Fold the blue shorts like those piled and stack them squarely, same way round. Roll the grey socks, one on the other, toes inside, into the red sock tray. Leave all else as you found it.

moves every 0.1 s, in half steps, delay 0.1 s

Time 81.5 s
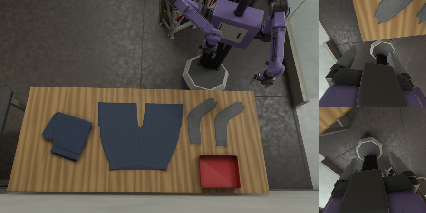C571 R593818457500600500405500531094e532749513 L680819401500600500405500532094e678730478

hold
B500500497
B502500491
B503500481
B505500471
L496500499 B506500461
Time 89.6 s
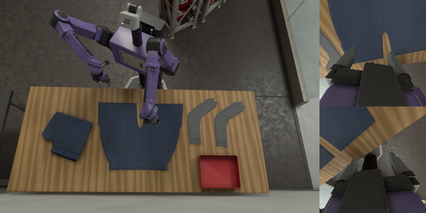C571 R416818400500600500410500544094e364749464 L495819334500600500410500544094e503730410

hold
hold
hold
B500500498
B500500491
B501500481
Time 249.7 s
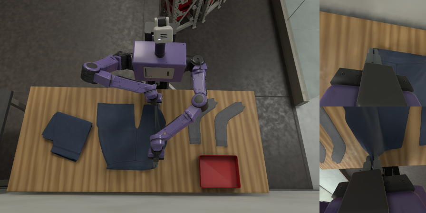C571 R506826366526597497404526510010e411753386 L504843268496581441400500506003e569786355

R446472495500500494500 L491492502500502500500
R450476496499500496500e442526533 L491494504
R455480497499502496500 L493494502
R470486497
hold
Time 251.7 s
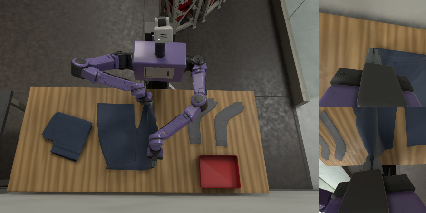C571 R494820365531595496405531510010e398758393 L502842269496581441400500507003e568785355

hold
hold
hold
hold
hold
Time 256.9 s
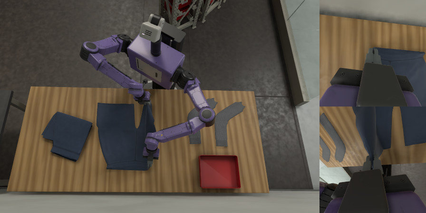C571 R492820366531595495406531513010e409757419 L497842269493581441401500511003e577781331

R517500496500494500500 L538500497500494500500 B500500491
R515500498500496500500 L533500498500494500500 B500500493
R513500499500496500500 L529498499 B500500495
R511498499500496500500 L525498500500496500500
R509500498 L521498499500496500500 B500500499
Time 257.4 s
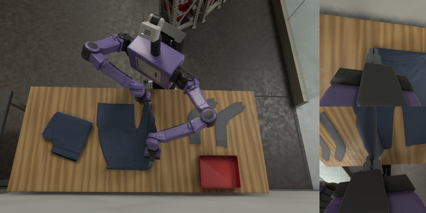C571 R493820365530595496406531512010e411757419 L499842269494581442400500510003e580783331

R509500498 L517500498
R506500500500498500500 L513500499
L508500500
L504500501
hold
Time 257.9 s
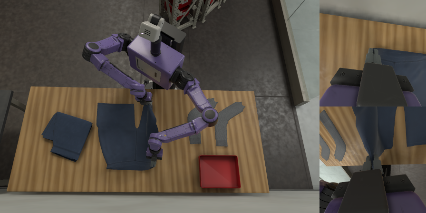C571 R494820365530595497405531511010e412757418 L502842269495581442400500508003e581784332

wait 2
R495494503 L490492500
R488488505500500502500 L482484500500502500500
R482482508499498504500 L469478499
R477478509501498504500 L464474497500504500500
R473476510500498506500 L457472498502504500500
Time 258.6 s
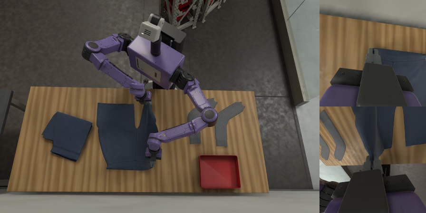C571 R492818366530595496405530510010e411756420 L499840269495581442400500509003e578782331

R471474509500498506500 L453470497502506500500
R467474510500498506500 L449470498502506500500
R465474510502498507500 L447470497500506500500
R463474509502496507500 L445472499500506500500
R463476509502496509500e487494517 L443474498500506500500
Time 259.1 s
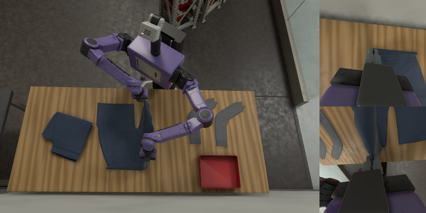C571 R486813368526597497404526509010e409753425 L489834268493582443401500512003e570778329

R461478509500496508500 L443476498500506500500
R461478509500496510500 L442478500500506500500e452492492
R461480507500496510500 L442480500e452496492
R461480507501494511500 L446482501500504500500
R464484505502496509500 L449486500500504502500
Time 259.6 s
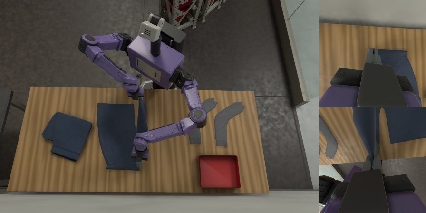C571 R478809369520598498402520506010e407752429 L477830268491582443401500516003e560776328

R468486504502496509500 L453488499500506502500
R470488503500496508500 L459490500
R475490502 L465492501
R483494502 L477494501
R491496502
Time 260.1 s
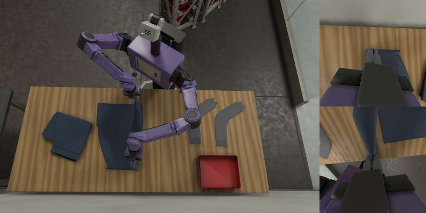C571 R472806370514599499401515503010e406751431 L469827268489582444402499518003e553774327

hold
hold
hold
hold
hold
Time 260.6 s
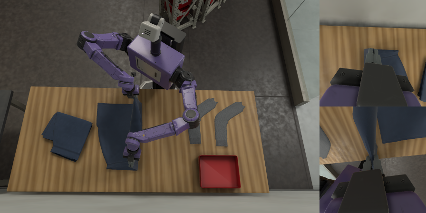C571 R471806370514599499401514503010e405751431 L468827268489582444402499518003e553774327

hold
R489508501501500502500 L492504500
R477516502501500504500 L485508500500502500500
R464524503500498506500e482514508 L475512500
R454530503500498506500e477518509 L471514501
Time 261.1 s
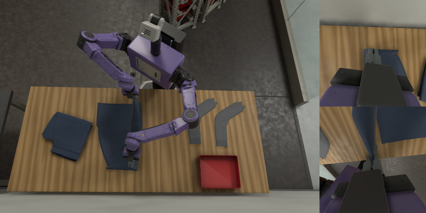C571 R469807370513599500401513503010e404751432 L466828268489582444402499519003e551775327

R450534504500498508500e475520510 L467516500498502500500
R446538503500498508500 L465518501498504500500
R444542502500498510500 L463522501
R439546503500496510500 L461524501500504500500
R437548505500498510500 L461526501500504500500
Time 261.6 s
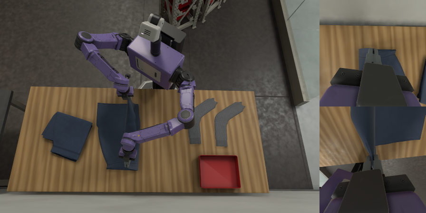C571 R459815371508600500400508501010e399755434 L460832268488582444402500520003e544776327

R433550504500496510500 L458528502
R433552504500498510500e469528515 L458528502500504500500
R431556505500496510500e469532515 L456530501
R431558505500498510500e469534515 L456532501500504500500
R429560505501498511500e471532516 L456534501
